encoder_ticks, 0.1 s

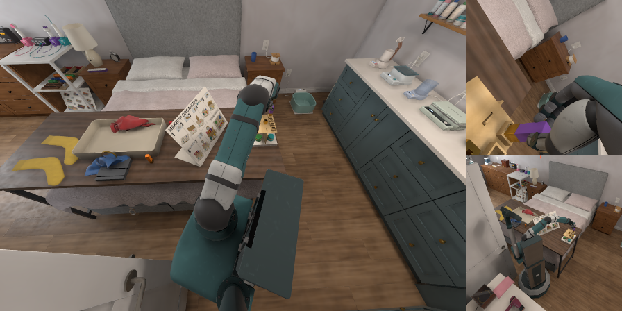R joints 93 55 65 19 -32, 18 -750 1012, -32 -13 -94, 37 -93 0, 15, tips 16 32 125, 21 62 126, 5 62 125. Torso joints 707. Base. Head -70 55. Camera -35 105 1648, 20 -54 -82, -94 -34 0
3104,2669,2790,2263,1688,15,16,32,125,21,62,126,5,62,125,707,0,0,2048,1252,2673

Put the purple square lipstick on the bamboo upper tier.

3104,2671,2791,2259,1687,1,16,40,123,21,56,124,4,59,124,707,0,0,2048,1253,2673
